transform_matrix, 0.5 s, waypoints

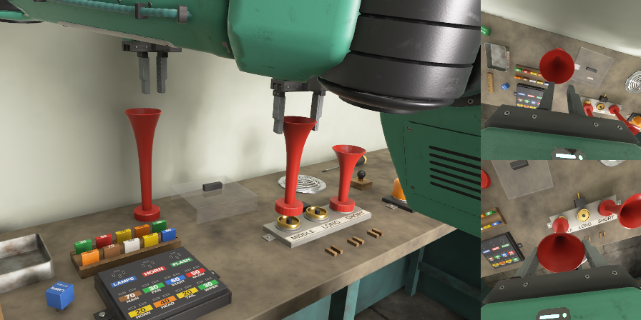R 466 -27 244, 1 0 -100, -10 -100 0, 79. L 675 193 304, 1 0 -100, 11 -99 0, 25. Base. Camera -103 508 412, 78 -55 -30, -56 -83 4
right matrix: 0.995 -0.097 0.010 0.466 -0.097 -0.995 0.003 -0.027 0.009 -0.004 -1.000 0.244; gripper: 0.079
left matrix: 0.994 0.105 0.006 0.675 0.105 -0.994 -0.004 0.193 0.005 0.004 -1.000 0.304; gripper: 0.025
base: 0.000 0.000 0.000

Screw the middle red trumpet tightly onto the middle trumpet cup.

right matrix: 0.996 -0.088 0.009 0.468 -0.088 -0.996 0.001 -0.030 0.009 -0.002 -1.000 0.232; gripper: 0.072
left matrix: 0.994 0.105 0.006 0.675 0.105 -0.994 -0.002 0.193 0.005 0.003 -1.000 0.304
